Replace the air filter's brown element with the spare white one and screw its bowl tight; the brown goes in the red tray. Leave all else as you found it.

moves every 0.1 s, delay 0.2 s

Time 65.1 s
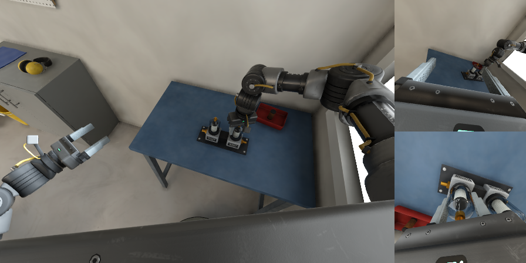C556 R545663356500600500402500482052e593571327 L415618328564507577576475439110e378625214

R501502500500496500511
R501502500500489500500
R501502500500471500500e499492502
R500500500500453500500
R500499500500441500500
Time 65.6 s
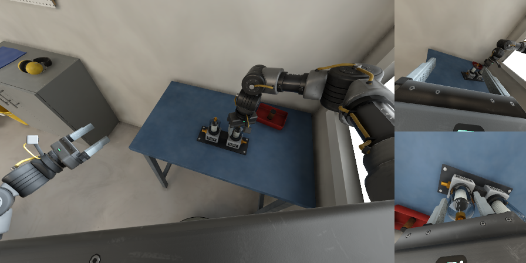C556 R545664355500600500403500477063e593571327 L415618328564507577576475439110e378625214

R499499499500437500500
R500499500500437500500e496485504
R500500500500436500500
R501499501500436500500
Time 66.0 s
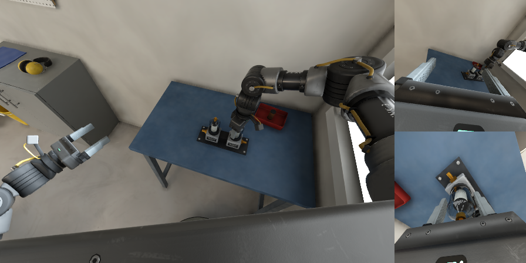C556 R545664356500600500439500421063e592567328 L415618328564507577576476439110e378625214

R500499500500437500500
R500499500500437500500e493484504
R500499500500436500500
R500500500500436500500
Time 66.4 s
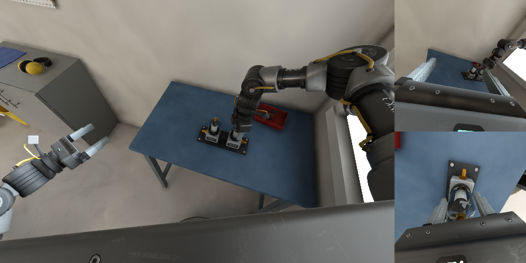C556 R545664356500600500527500404063e590560330 L415618328564507577576476439110e378625214

R500500499500437500500
R500500500500437500500
R500499500500437500500e495492502
R500499500500437500500e500499500
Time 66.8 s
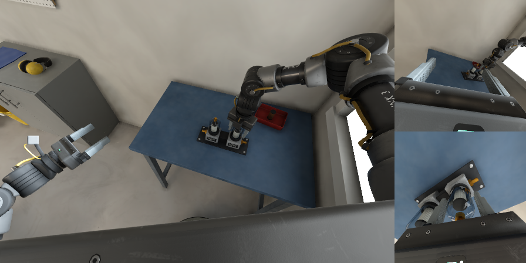C556 R545664355500600500589500455063e587556332 L415619328564507577576475439110e378625214

R500499500500437500500e502501499
R500500500500437500500e502502499
R500500500500437500500
R500500500500438500500e500500500
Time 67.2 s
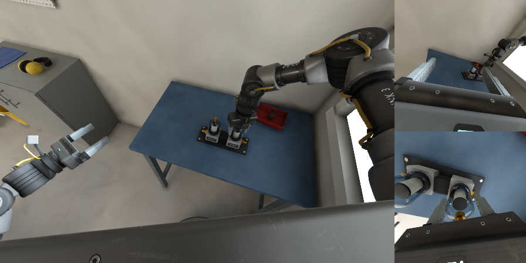C556 R545664356500600500593500536063e587555332 L415619328564507577576476439110e378625214

R500499500500437500500e502500499
R500500499500437500500
R501500500500437500500e502501499
R500499500500437500500
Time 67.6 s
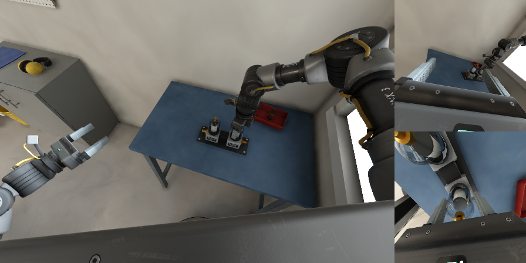C556 R545664356500600500547500588063e587555332 L415618328564507577576475439110e378625214

R500500500500441500500e503505499
R500499500500459500500
R500500500500481500500
R500500500
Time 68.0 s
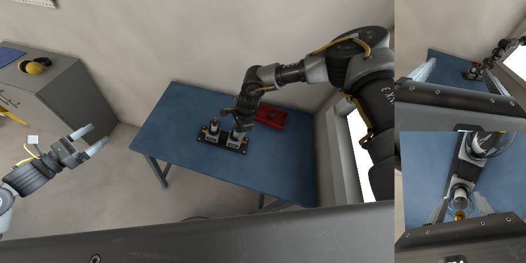C556 R545663356500600500468500595063e586554332 L415618328564507577576476439110e378625214

hold
hold
R500500500500504500460
R500500500500511500460
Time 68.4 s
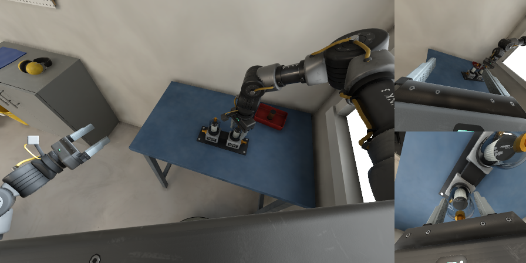C556 R545664356500600500453500588063e587555332 L415619328564507577576476439110e378625214

R500500500500530500460
R500500500500548500460
R500500500500560500490
R500500500500563500490
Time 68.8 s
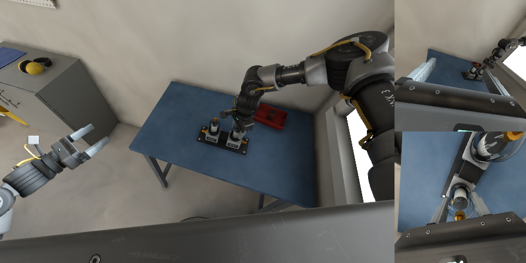C556 R545664355500600500475500597053e587556331 L415619328564507577576476439110e378625214

R500500500500564500490
R500500501500563500500
R500500501500563500500
R500500501500563500500
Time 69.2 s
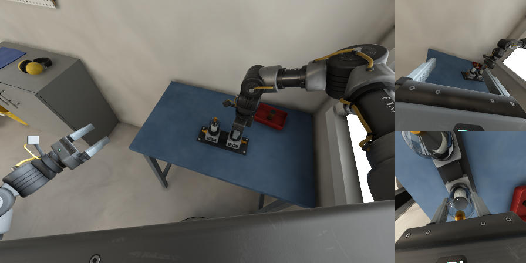C556 R545664355500600500554500584052e590562330 L415619328564507577576476439110e378625214

R500500501500563500500e504510497
R501500501501563500500
R501500501501563500500
R501500501500563500500
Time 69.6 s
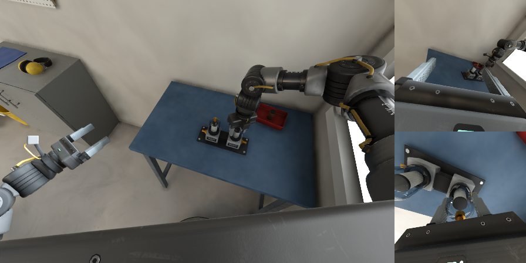C556 R545664355500600500598500518052e592567329 L415618328564507577576475439110e378625214

R501500501501564500500e502509497
R501500501501564500500e501502499
R501500501500564500500e500499500
R501500501500564500500e499499501
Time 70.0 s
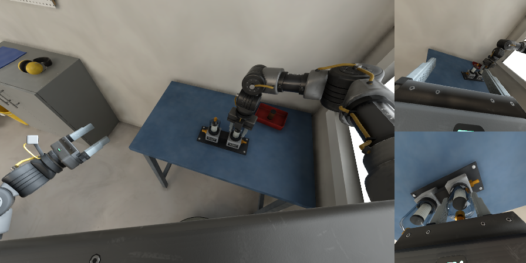C556 R545664355500600500574500432052e593571327 L415618328564507577576476439110e378625214

R502500501500563500500
R502500501500563500500e500498501
R502500501500563500500
R502500501500563500500e500497501
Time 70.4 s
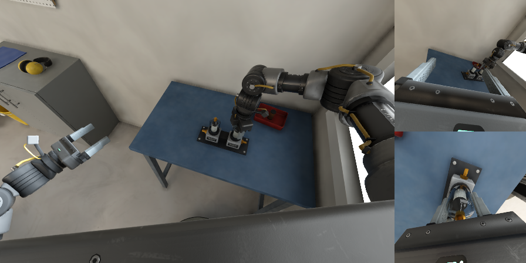C556 R545664355500600500510500401052e593571327 L415618328564507577576475439110e378625214

R502500500500563500500e500500500
R502500500500563500500e498496502
R502500500500563500500e500500500
R502500500500560500500
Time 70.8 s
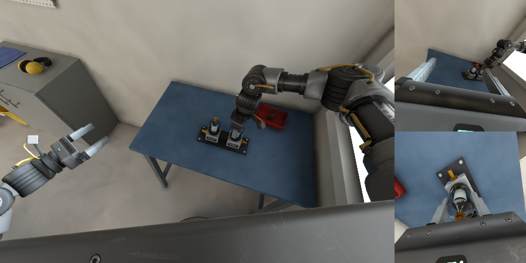C556 R545664356500600500426500432052e593571327 L415618328564507577576476439110e378625214

R501500500500540500500
R501500500500518500500
hold
hold
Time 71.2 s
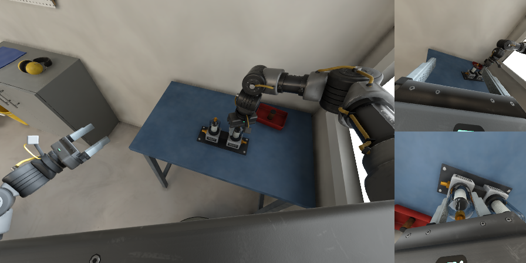C556 R545664356500600500402500481052e593572327 L415618328564507577576475439110e378625214

R501500500500496500511
R501500500500489500500
R501500500500470500500e498492503
R501500499500452500500
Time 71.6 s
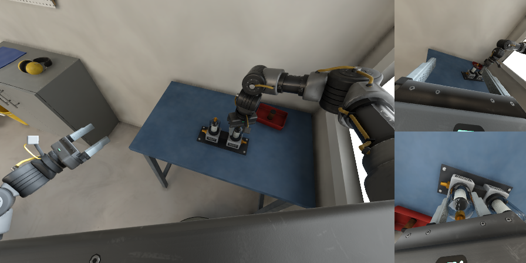C556 R545664356500600500402500480052e594573327 L415619328564507577576475439110e378625214

R500499499500440500500
R500499499500437500500
R499500500500437500500e496486504
R500500500500436500500
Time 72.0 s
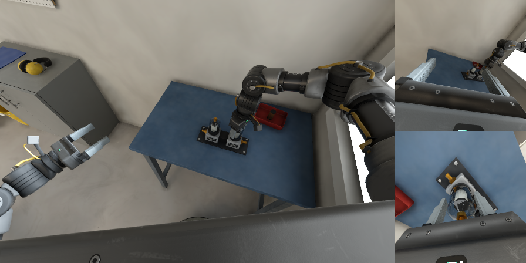C556 R545664356500600500431500427063e593569328 L415618328564507577576475439110e378625214

R500500500500437500500
R500499500500437500500
R500500500500437500500e494485504
R500499500501437500500
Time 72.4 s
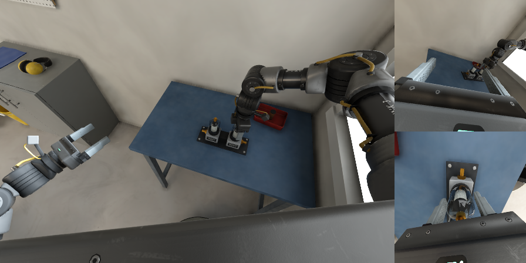C556 R545664355500600500517500401063e591564329 L415619328564507577576476439110e378625214

R500500500500437500500
R500500500500437500500
R500500500500437500500e491486504
R500500500500437500500
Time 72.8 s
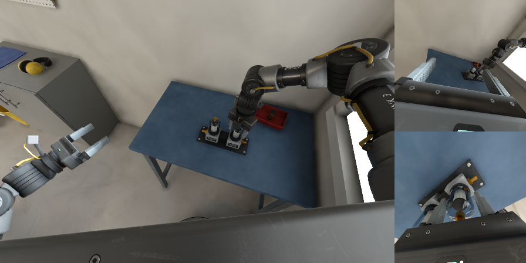C556 R545664356500600500584500446063e589558331 L415618328564507577576475439110e378625214

R500499500500437500500e496491501
R500499500500437500500e500500500
R500500500500437500500
R501500500500437500500e502501499
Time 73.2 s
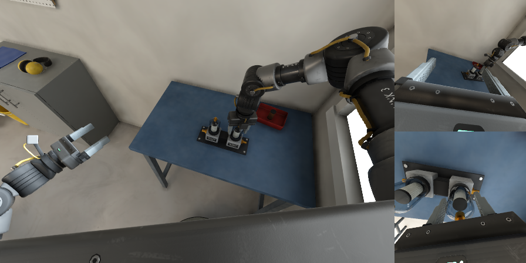C556 R545664356500600500597500525063e587555332 L415618328564507577576476439110e378625214

R500500500500436500500
R500500500500437500500e502501499
R500500500500437500500e501499499
R500500500500437500500e502502499
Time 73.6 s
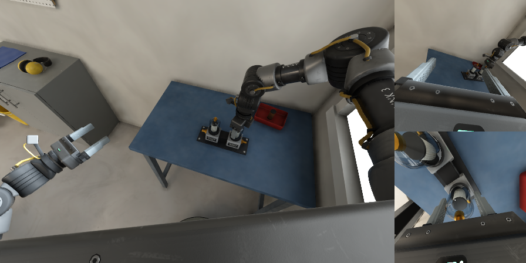C556 R545664356500600500547500588063e586554332 L415618328564507577576475439110e378625214

R500500500500436500500e502502499
R500500500500440500500
R500500500500459500500
R500499500
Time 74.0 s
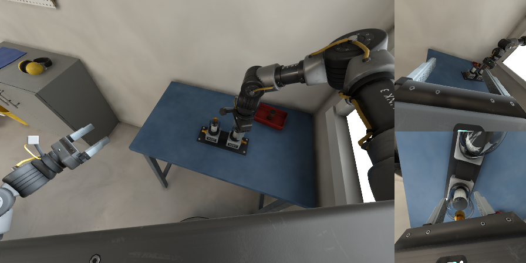C556 R545664356500600500477500597063e586555332 L415618328564507577576476439110e378625214

hold
hold
hold
R500500500500504500460
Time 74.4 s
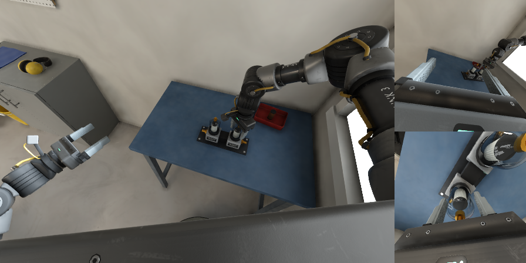C556 R546664356500600500453500588063e586554332 L415618328564507577576475439110e378625214

R500500500500511500460
R500500500500529500460
R500500500500548500460
R500500500500560501490
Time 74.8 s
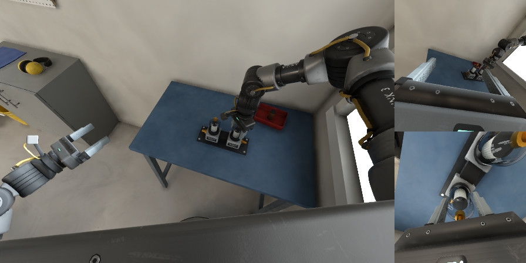C556 R545664355500600500467500594053e587555332 L415618328564507577576475439110e378625214

R500500500500563501490
R500500500500564500490
R500500501500563500500
R500500501500564500500
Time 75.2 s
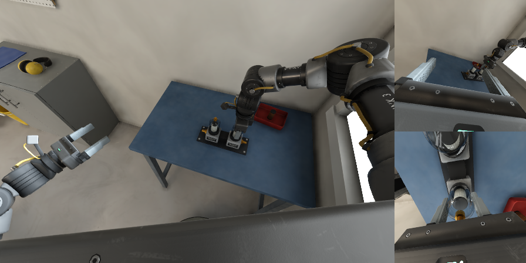C556 R545664355500600500544500590052e590561330 L415618328564507577576476439110e378625214

R500500501500563500500
R500500501500563500500
R500500501500563500500
R501500501500563500500
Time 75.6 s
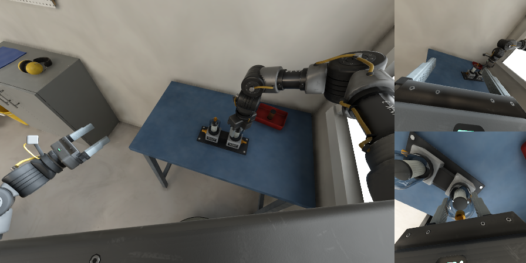C556 R545664355500600500593500538052e591565329 L415618328564507577576476439110e378625214

R501500501500564500500e502511497
R501500502500564500500
R501500501501564500500e501502499
R501500501501563500500
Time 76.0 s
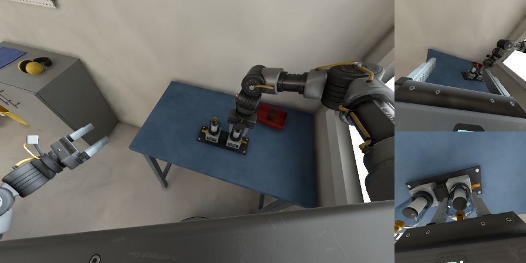C556 R545664355500600500591500458052e593570328 L415618328564507577576476439110e378625214

R502500501500563500500e501498500
R502500501500563500500e501500500
R502500501500564500500e501499500
R502500501500564500500e501499500
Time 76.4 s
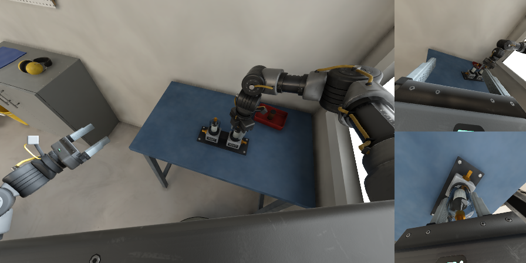C556 R545664355500600500521500402052e593572327 L415619328564507577576475439110e378626214

R502500501500563500500e499499501
R502500500500563500500e500498501
R502500500500564500500
R502500500500564500500e499499501
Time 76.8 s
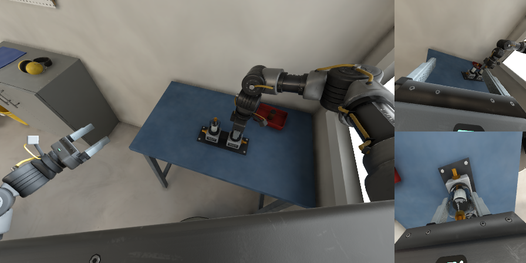C556 R545664356500600500442500419052e593571327 L415618328564507577576475439110e378625214

R502500500500560500500
R502500500500539500500
R501500499500519500500
hold
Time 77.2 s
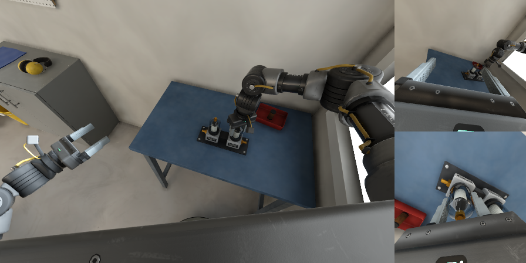C556 R545664356500600500402500479052e593572327 L415618328564507577576476439110e378625214

hold
hold
R501500499500496500511
R501500499500489500500
R501500499500470500500e498491503
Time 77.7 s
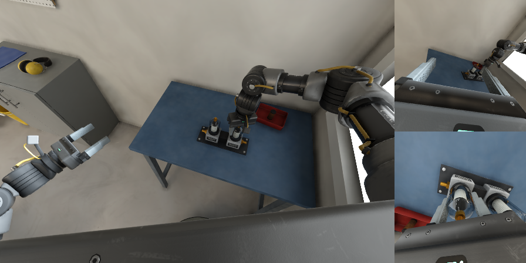C556 R545664356500600500402500483052e593572327 L415618328564507577576475439110e378625214

R501499500500451500500
R500499500500439500500
R500500500500437500500
R499500500500437500500
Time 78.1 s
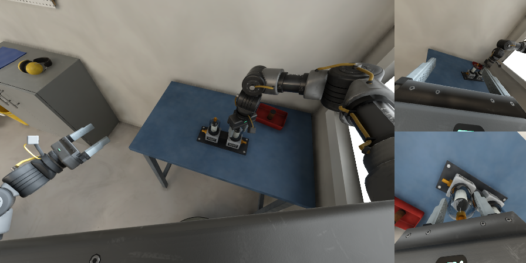C556 R545664356500600500413500451063e593570328 L415618328564507577576476439110e378625214

R500500500500437500500e494486505
R500500499500437500500
R500500500500437500500
R500499500500437500500
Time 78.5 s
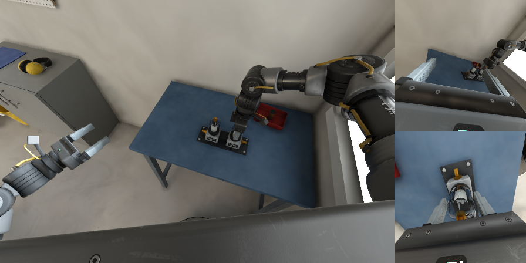C556 R545664356500600500477500403063e591566329 L415619328564507577576475439110e378625214

R500499500500437500500e493484504
R501499500501437500500
R500500500501437500500
R500500500500437500500
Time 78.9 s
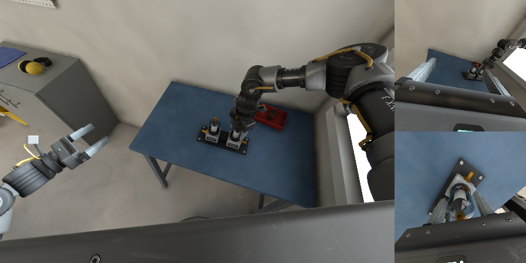C556 R545664355500600500556500417063e589561330 L415618328564507577576475439110e378625214

R500500500500437500500
R500499501500436500500e495492502
R500500500500437500500e500500500
R500500500500438500500
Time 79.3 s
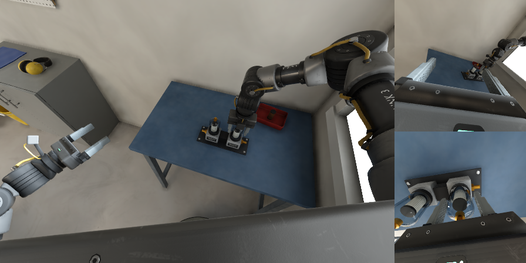C556 R545664356500600500600500495063e586555332 L415618328564507577576476439110e378625214

R501500499500437500500e501501500
R500500500500437500500e500500500
R500500500500436500500e502501499
R500500500500437500500e502502499
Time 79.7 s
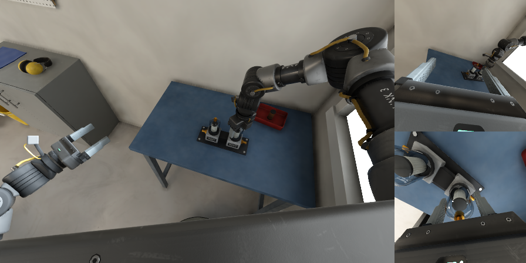C556 R545664355500600500572500570063e586555332 L415618328564507577576475439110e378626214

R500499500500437500500
R500500500500437500500e500501500
R500500500500440500500
R500500500500459500500
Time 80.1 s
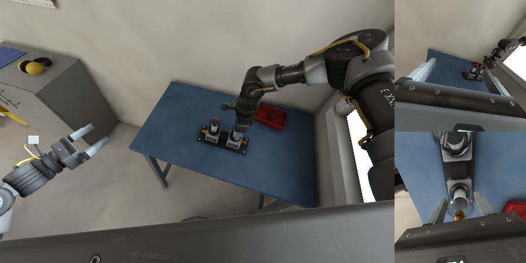C556 R545664356500600500498500600063e586555332 L415619328564507577576476439110e378626214

hold
R500500500500496500500
hold
hold
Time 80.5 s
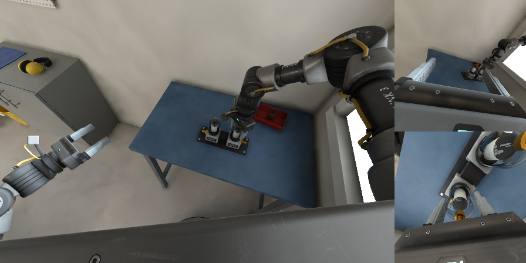C556 R545664356500600500453500588063e586554332 L415619328564507577576475439110e378626214

R500500500500504500460
R500500500500511500460
R500500500500529500460
R500500500500547500490
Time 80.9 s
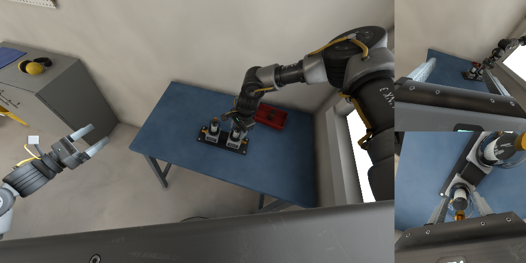C556 R545665356500600500455500589053e586554332 L415619328564507577576476439110e378626214

R500500500500558500490
R500500500500561500490
R500500500500561500500
R500500501500561500500
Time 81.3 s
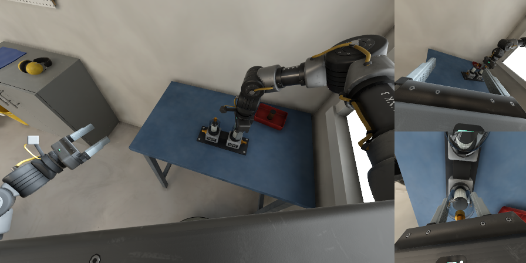C556 R545665355500600500513500599052e588558331 L415619328564507577576476439110e378626214

R500500501500561500500
R500500501500561500500
R500500501500561500500
R500500501500562500500
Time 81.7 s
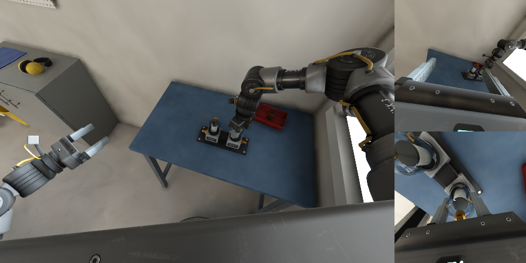C556 R545665355500600500585500552052e591565329 L415619328564507577576476439110e378626214

R501500502500561500500e503511497
R501500502500561500500
R501500502500561500500
R501500502500562500500
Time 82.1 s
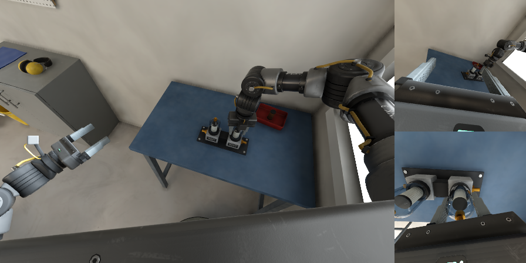C556 R545665355500600500599500484052e592569328 L415618328564507577576475439110e378625214

R501500502500562500500e501501499
R502500501500562500500
R502500501500561500500e500496501
R502499501500561500500e501499500
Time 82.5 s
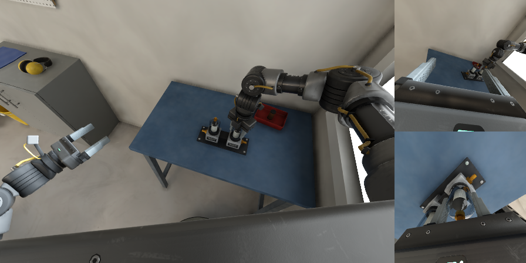C556 R545665355500600500557500418052e593572327 L415618328564507577576476439110e378626214

R502499501500561500500e501499500
R502499501500562500500e501499500
R502499500500562500500
R502499500500561500500e501498500
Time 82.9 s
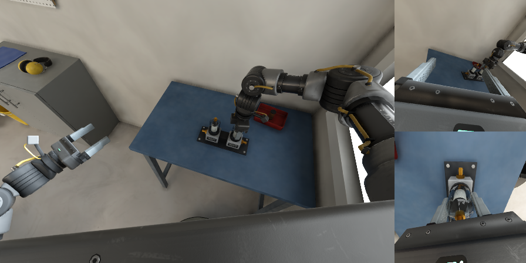C556 R545665355500600500472500404052e593572327 L415618328564507577576475439110e378625214

R502499500500558500500
R501499500500554500500e500500500
R500500501500546500500e499498501
R500500502501536500500
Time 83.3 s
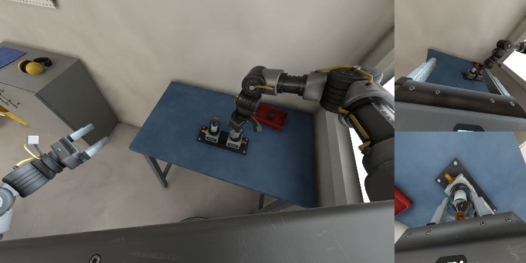C556 R545665355500600500415500447053e593573327 L415618328564507577576476439110e378626214

R501500501500524500500
R501500501500516500460
R501500501500509500490
R501500501500505500490
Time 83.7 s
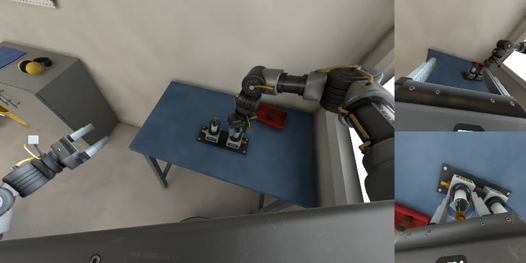C556 R545665355500600500403500477052e593572327 L415618328564507577576475439110e378626214

R501500501500504500490
hold
hold
R501500501500503500500
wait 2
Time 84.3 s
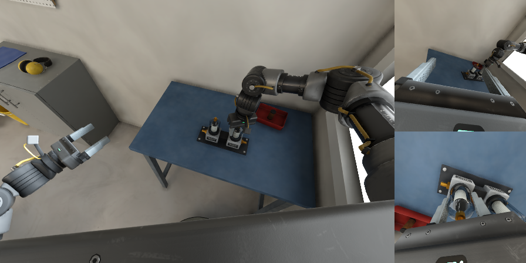C556 R545665355500600500402500480052e593572327 L415618328564507577576476439110e378625214

R501500501500503500524
hold
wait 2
R500498499
R499490499e501490502
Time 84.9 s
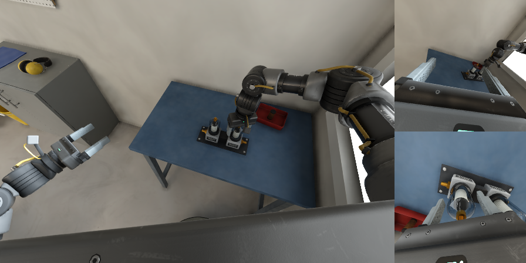C556 R545665356500600500402500482076e593572327 L415618328564507577576476439110e378625214

R500478500e503478504
R500463500e502464507
R500452499501499500500e506455505
R501451494505495500500e510453502
